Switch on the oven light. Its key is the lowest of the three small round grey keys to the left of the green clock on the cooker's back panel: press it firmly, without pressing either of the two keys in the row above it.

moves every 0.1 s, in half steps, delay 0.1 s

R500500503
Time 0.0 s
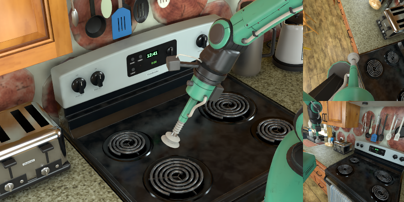C533 R507673474456589492465491593040e590565445

R498502510503502500500
R498506521506504500500
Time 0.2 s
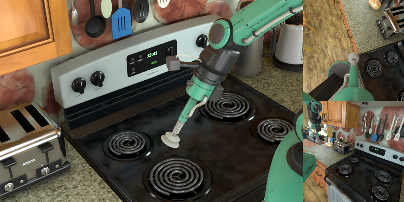C533 R507673474456589492465491593040e590565445

R496512540511506497500
R495516558517508497500
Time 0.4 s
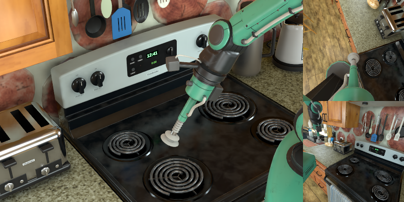C533 R506674477456590495467488594040e589565445

R493522576523512500500
R491528595527516499500
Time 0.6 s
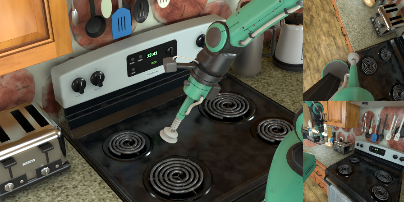C533 R506676483457590503470482594040e587565446

R491530603528516498500
R488532606527516499500
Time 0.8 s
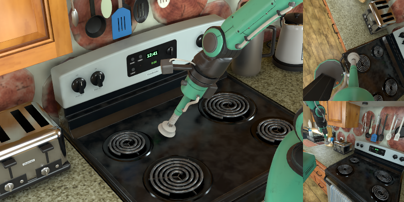C533 R505680494458589515476473593040e582564449

R488530606525516503500
R490530607523514506500
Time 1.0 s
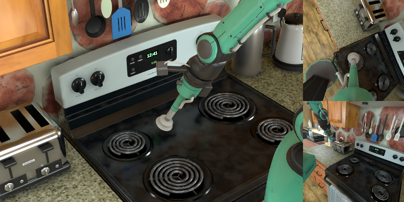C533 R503683505459587526481464591040e576565454

R494526592517512506500
R499520565511508506500
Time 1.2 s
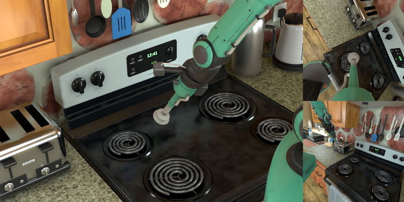C533 R502686516459584534486457589040e570566460

R501516552508504506500
R501514547508504506500
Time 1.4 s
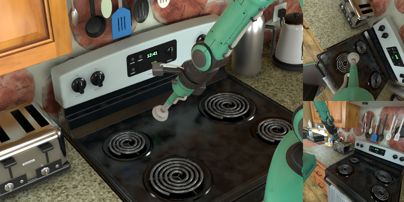C533 R501688523458582538489454588040e566568464

R499514545508506506500
R499512542507506504500
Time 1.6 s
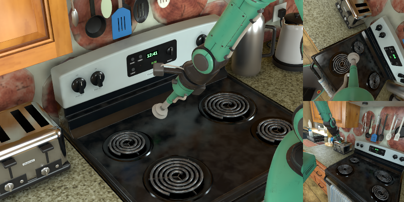C533 R501690527457580541492451587040e564570467

R498510538507504504500
R498508535506504506500
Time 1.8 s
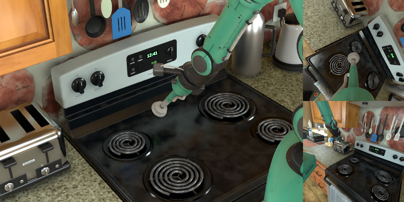C533 R501691532457579544494449586040e562571470

R498508532506504506500
R499508534507504504500
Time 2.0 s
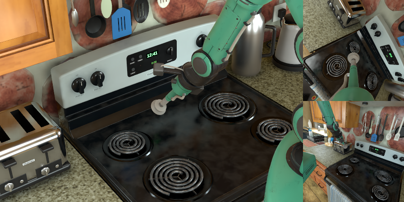C533 R500692536456577546497447585040e561573472

R499510534507504504500
R496516551510506507500
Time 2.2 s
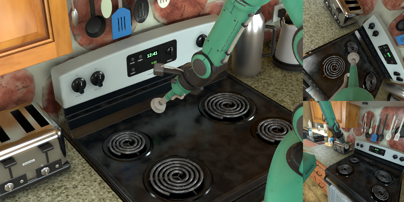C533 R500693539455575549498445583040e559574474

R493524582514510512500
R491530600520512514500
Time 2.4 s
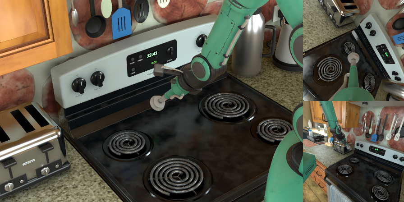C533 R499695546454571553502441581040e557576478

R491532606521512516500
R490530604522512517500
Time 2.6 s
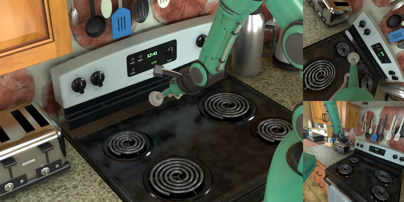C533 R498699557453565560509436576040e554582485

R491528603522512517500
R493530602524512519500
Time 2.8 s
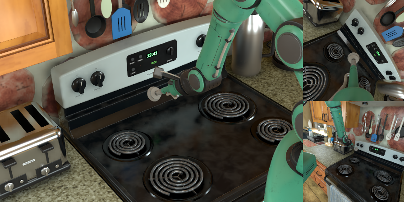C533 R497702569452557567517431571040e550590493

R491530603527510519500
R491528597525510517500
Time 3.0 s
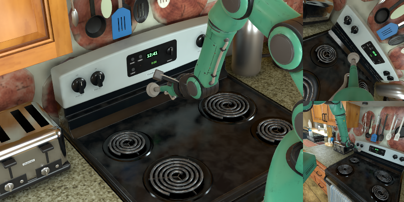C533 R496706580451547573525427564040e548599500

R493526590524510519500
R493522576521508516500
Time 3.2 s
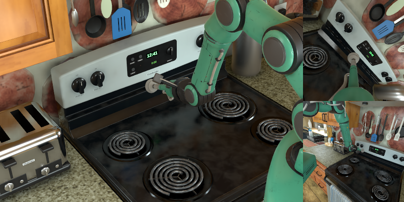C533 R495709591451537579532423556040e546609506

R493516562518506513500
R495510547515504510500
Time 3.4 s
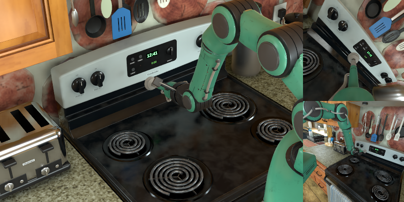C533 R494711599451529583537421549040e545619511

R498508532510502507500
R500502517506502503500
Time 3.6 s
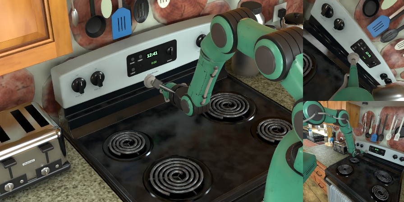C533 R493713604452523584540420545040e545626513

Re510526479
R501498499
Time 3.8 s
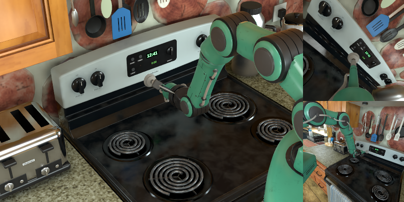C533 R493713606452521585541420543040e545629514

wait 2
Re513518479
hold
R503496497
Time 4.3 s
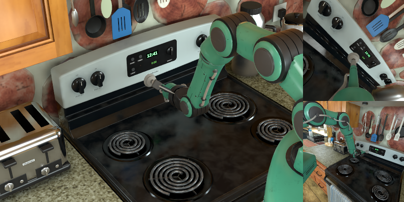C533 R493713606452521585541420543040e545629514

hold
hold
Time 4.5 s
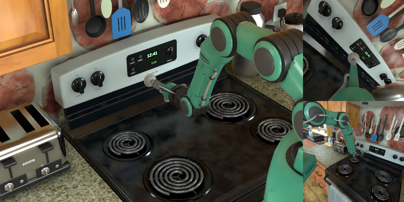C533 R493713606452521585541420543040e545629514

R500500500
R491504514
R482508531
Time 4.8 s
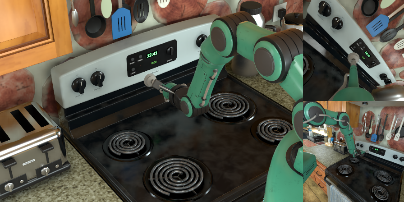C533 R493713606452521585541420543040e545629514

R477512542
R474516548501498501500
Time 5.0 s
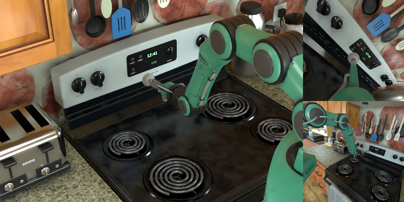C533 R491714609452521585541420543040e545632515

R471516550
R472514549
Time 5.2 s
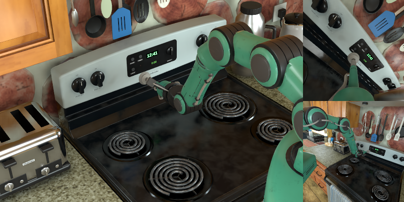C533 R488716615451521585541420543040e544638516

R477510542
R481508535
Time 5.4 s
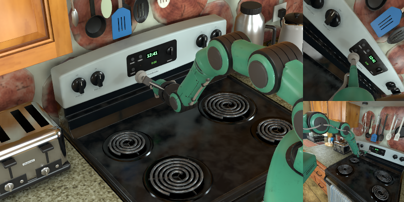C533 R485718620451520585541420543040e544644516

R484504527
R487502521
